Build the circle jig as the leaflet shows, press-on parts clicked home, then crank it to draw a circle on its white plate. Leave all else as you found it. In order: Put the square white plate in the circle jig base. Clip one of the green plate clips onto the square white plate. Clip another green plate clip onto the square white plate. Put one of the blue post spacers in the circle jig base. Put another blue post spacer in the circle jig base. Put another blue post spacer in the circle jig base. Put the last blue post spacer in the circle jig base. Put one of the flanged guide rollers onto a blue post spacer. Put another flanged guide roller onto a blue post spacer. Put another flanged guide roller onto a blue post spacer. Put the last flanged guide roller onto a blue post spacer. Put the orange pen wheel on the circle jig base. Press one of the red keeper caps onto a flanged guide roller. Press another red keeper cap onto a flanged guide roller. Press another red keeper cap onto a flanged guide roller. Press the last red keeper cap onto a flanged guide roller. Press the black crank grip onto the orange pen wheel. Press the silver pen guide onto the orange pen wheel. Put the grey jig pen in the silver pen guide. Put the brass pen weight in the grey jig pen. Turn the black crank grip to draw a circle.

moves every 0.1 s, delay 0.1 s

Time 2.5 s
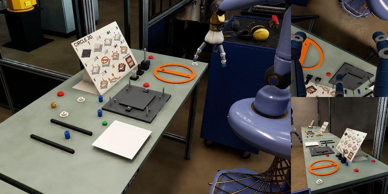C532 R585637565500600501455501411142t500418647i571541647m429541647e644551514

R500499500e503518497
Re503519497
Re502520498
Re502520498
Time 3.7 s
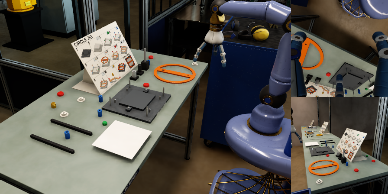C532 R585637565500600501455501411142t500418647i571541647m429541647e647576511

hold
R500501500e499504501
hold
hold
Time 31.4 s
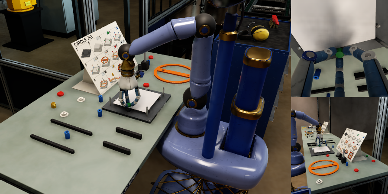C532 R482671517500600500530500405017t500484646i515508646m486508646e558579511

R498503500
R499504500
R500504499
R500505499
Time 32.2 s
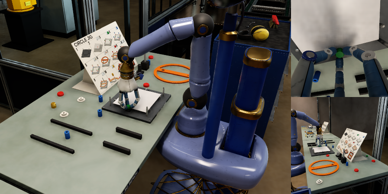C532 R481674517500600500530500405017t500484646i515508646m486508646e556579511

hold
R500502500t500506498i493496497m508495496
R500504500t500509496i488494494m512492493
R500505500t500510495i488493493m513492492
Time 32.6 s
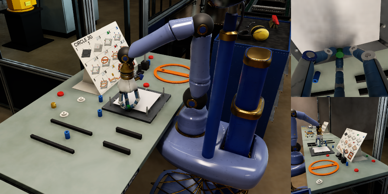C532 R481675517500600500530500405016t500484646i515508646m486508646e556579511

R500505500i487493493
R500505500m512492493
Rt500509496
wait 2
R500502500t500508497i490494495m510493494
R500500500t500506497i491495496m509494495
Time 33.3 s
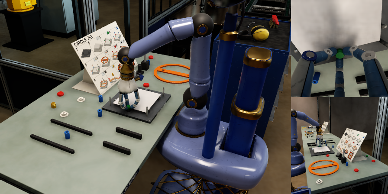C532 R481675517500600500530500405016t500485645i514508645m486508646e555579512

R500499500t500506498i492496497m508494496
R500498500t500505498i493496497m508495496
Rm507495496
Ri493497497m507496497
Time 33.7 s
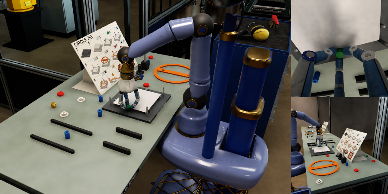C532 R482674517500600500530500405016t500484646i515508646m486508646e556579511

Ri494497497
Rt500505498
Rt500504498i495498498m505497497
Rt500501499i498499499m502499499
Rt500499500i501500500m499500500
Rt500499500i501501500m499501500
Rt500498500i502501500m498501500
Rt500498500i502501500m498501500
Rt500498500
Rt500498500i501501500m498501500
R500498500t500498500i501501500
R500490500m499501500
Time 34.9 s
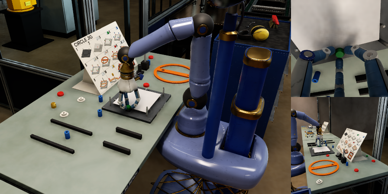C532 R481674516500600500530500405024t500480646i518510646m482510646e556579511

R500481500
R500479500
R500482500
R499489500
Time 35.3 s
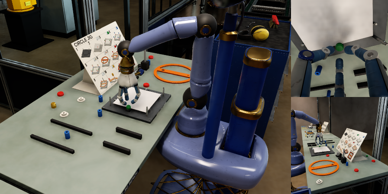C532 R482667516500600500530500405026t500479646i518510646m482510646e558579510

hold
hold
hold
hold
B500495500
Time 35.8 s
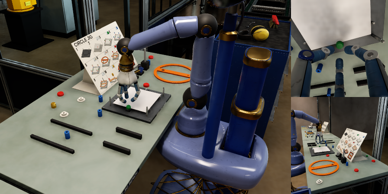C532 R481665516500600500530500405026t500479646i518510646m482510646e559579510

B500487500
B500477500
B500469500
B500461500
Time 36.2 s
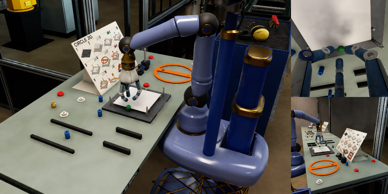C532 R484665521500600500530500405026t500479646i518510646m482510646e561579515

B500455500
B500449500
B500445500
B500443500
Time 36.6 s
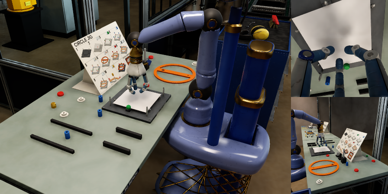C532 R492665539500600500530500405026t500479646i518510646m482510646e570579533

B500443500
B500444500
R500500500 B500447500
B499452500
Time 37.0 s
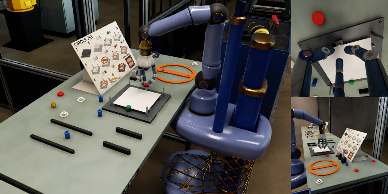C532 R503665562500600500530500405026t500479646i518510646m482510646e581579555

B499458499
B500465499
B500474500
B500483500
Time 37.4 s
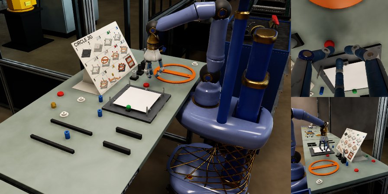C532 R512665579500600500530500405026t500479646i518510646m482510646e589579572

B500491500
hold
hold
hold
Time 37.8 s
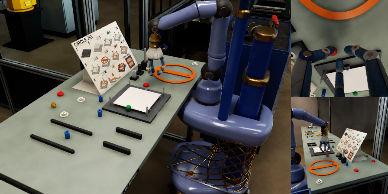C532 R514665583500600500530500405026t500479646i518510646m482510646e592579576

hold
R495490515501502501500t500497500i502502500m497502500
R490480530502505502500
R488476539502506502500
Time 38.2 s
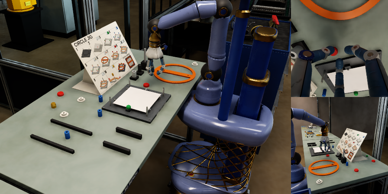C532 R513663585499600501529501404027t500479646i519511646m481511646e591579577

R486474542502507503500
R485473544502507503500i501500500
R486473543503507503500
R486473543503507503500
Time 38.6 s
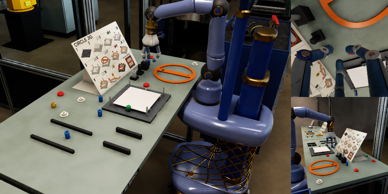C532 R507652604496600504519504402032t500476646i520512646m479512647e587579580

R486473544503507503500
R485475545503507504500
R484478546502507504500
R484484548502506503500
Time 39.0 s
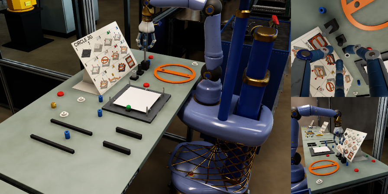C532 R501640623492599508508509401032t500476646i521512646m479512647e580580585

R483490550502506504500
R483496551503507504500
R483501551503507504500
R482504551502507504500
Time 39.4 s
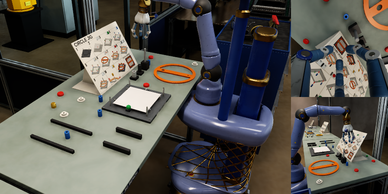C532 R495634643488599510499510401032t500476646i521512646m479512647e570583596

R482504551502507505500
R483505550502507505500
R484505547502506504500
R486504541502505504500
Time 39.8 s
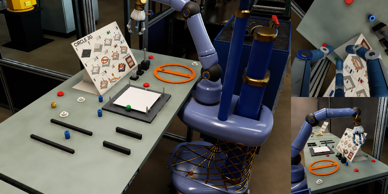C532 R487636668484598515486512402032t500476646i521512646m479512647e559591608

R488503533502505503500
R493502518501503502500
R497501506
hold
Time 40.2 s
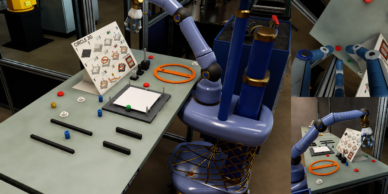C532 R482637682482597517479513403032t500476646i521512646m479512647e551600618

hold
R485509494495497506500t500502500i498499500m502499500
R471519487488494512500t500504500i496498500m504498500
R464525484485492515500
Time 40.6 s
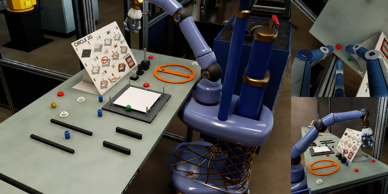C532 R480639681477596514480510402032t500477646i521512646m479512647e551600619

R461527483484491518500t500504500i496498500m504497500
R459528482483491519500t500504500i496498500m504497500
R458529482483491520500t500504500i496498500m504497500
R457529481483491521500t500504500i496498500m505498500
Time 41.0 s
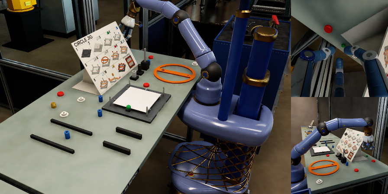C532 R462650673455588488494483402021t500482646i516510646m484509647e550606627

R458529481484492521500t500504500i496497500m505498500
R461530482488494516500t500504500i496497500m505498500
R465530482493497510500t500504500i496497500m505497500
R470527483497499505500t500504500i496498500m505497500
